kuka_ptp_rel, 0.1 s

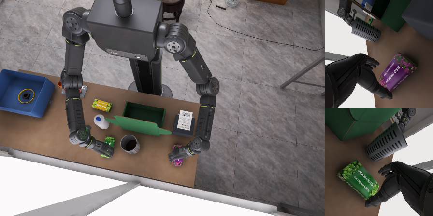R joints 32 18 -40 65 66 -59 -81, 540 -81 817, 22 0 -98, -1 100 0, 77, tips 13 -6 104, 18 84 105, 3 84 105, -10 85 102, -24 85 88. L joints 11 41 -14 73 83 -60 -102, 488 340 818, 34 6 -94, -17 99 0, 77, tips 13 6 104, 18 -84 106, 3 -84 105, -10 -85 102, -24 -85 88. Torso joints 835. Base. Camera 599 262 1935, -32 -6 -94, -21 98 1

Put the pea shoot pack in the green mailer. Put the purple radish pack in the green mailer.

R: PTP_REL {A1 0.23, A2 -0.88, A3 0.08, A4 -2.46, A5 0.45, A6 0.82, A7 -1.82}
R: GRIP(77.5)
L: PTP_REL {A1 0.43, A2 -0.83, A3 -0.20, A4 -1.83, A5 0.09, A6 0.37, A7 -1.48}
L: GRIP(77.6)
